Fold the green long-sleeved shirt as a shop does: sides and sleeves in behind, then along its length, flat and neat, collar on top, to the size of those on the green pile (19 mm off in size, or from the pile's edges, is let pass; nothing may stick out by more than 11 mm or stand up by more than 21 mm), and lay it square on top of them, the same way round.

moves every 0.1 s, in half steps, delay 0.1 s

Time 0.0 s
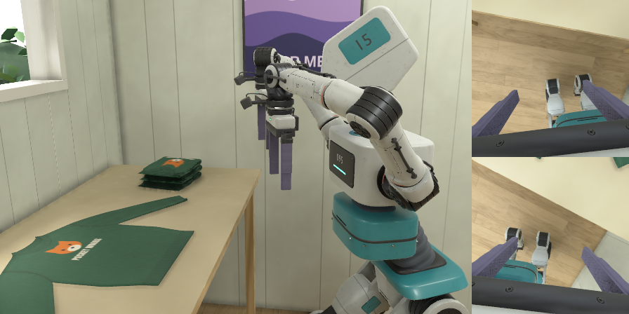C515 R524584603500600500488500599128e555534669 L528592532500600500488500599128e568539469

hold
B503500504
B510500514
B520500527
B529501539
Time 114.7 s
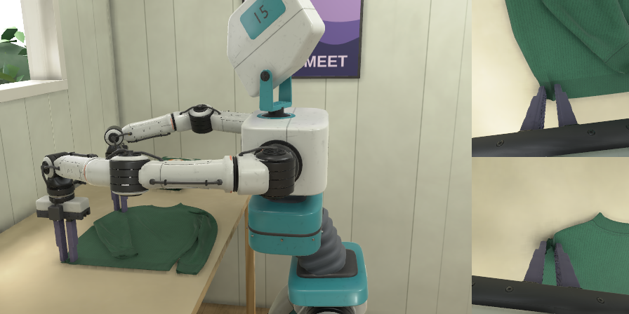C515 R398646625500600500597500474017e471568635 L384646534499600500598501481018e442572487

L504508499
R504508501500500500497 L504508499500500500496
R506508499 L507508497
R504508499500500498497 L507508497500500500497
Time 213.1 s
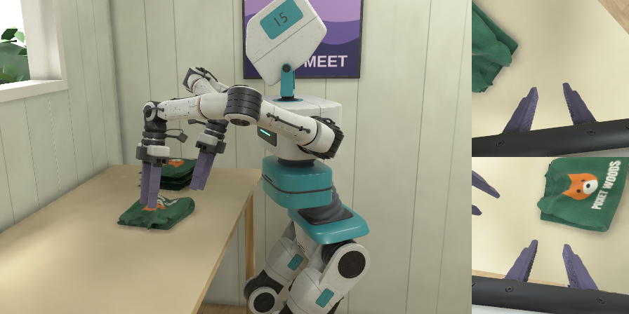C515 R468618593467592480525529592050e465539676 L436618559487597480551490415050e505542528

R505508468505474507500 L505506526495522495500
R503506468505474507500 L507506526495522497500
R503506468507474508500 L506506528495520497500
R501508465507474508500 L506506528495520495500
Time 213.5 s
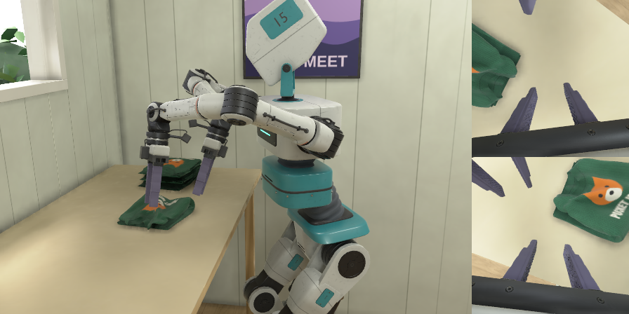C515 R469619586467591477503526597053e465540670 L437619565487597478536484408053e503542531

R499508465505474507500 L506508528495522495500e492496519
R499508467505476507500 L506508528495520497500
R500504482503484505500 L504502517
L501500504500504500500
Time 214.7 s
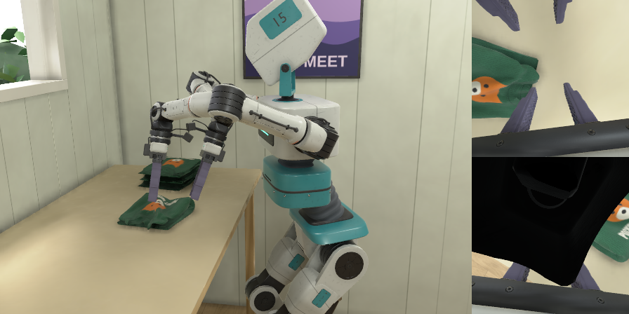C515 R465621586464591477488520597053e468542670 L434621582484596478511479403053e495542539

L500500502 B500500435
B500500431
R500500500500502500500 B500500430
B500500433
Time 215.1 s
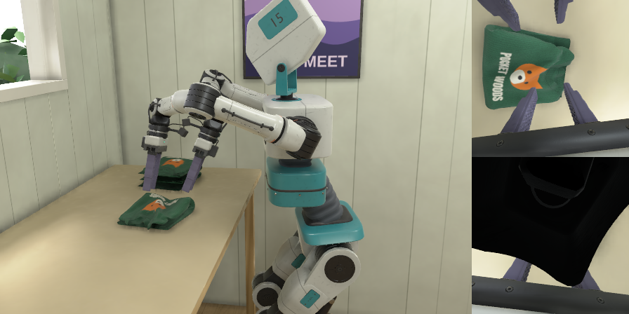C515 R458621606460590484508520598053e478542687 L427621609480596481491479403053e478542555

R500500500 B500500440
B500500450
B500500461
B500500475
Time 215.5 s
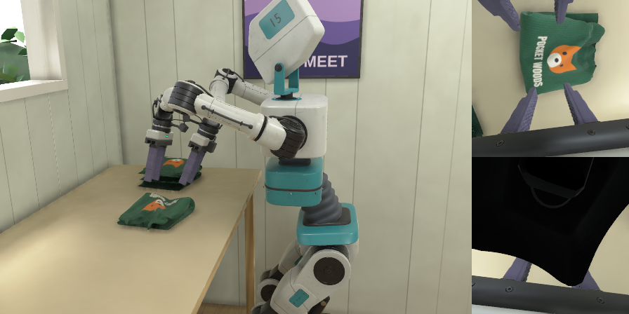C515 R456621625458590492526521594053e490542702 L426621633477596485474479406053e466542571

R500500498 L498500498 B500500489
R499500496500498500500 L499500496
hold
R500500500
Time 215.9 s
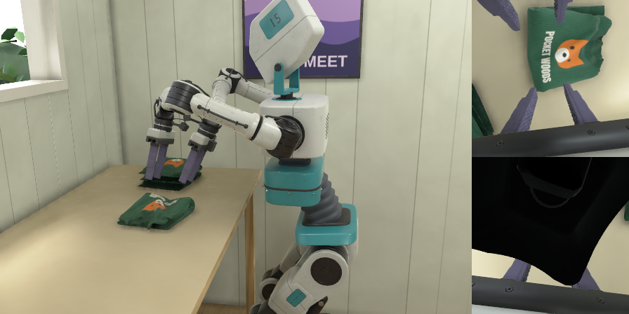C515 R456621627458590493528521594053e493542705 L426621637477596486471479407053e463542576

hold
hold
hold
R494512501500500500503 L500512502500500500505
R489522504500502500505 L499526506500502500508
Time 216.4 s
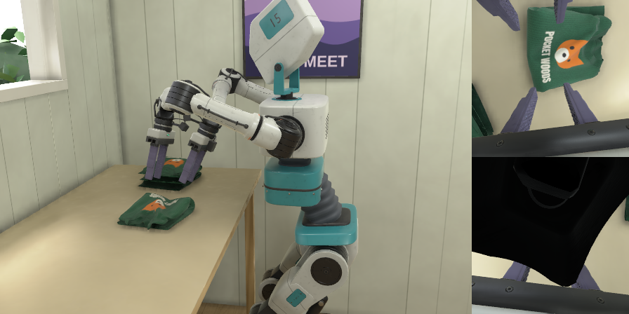C515 R455621627458590493528521594053e493542705 L426621637477596486471479407053e463542575

R487526505 L500530508500502498500
R489526504502502498505 L501528506502500498512
R491524502 L499526506
R491524502 L499526504500502500504
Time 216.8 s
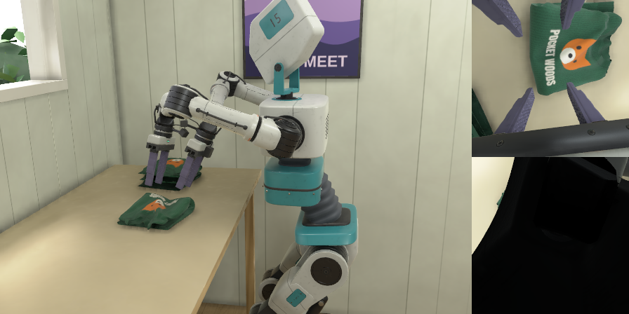C515 R453627628459591494530519594059e492545704 L426627638477597487470480407065e462545576

R493524503500502500500 L499524504
R498522502 L500524502502502498500
R500520500500502500500 L500522502
R502520500 L500520502
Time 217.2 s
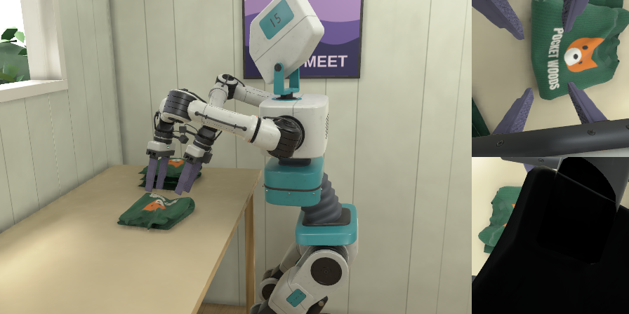C515 R452632629459591495530519593059e491548703 L425633639478597488469481407069e460548577

R502520500 L500522502e498504508
R504522499 L498522500
R507522497 L498522500
R507522497 L498522500
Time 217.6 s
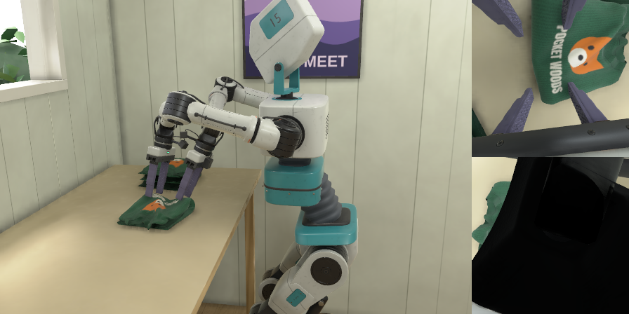C515 R452637629459591495531519593059e490550702 L425637639478597488469481407069e460550578

R506520499 L498518502
R506518499 L500518502
R504516499 L500516500
R504514499 L498512500
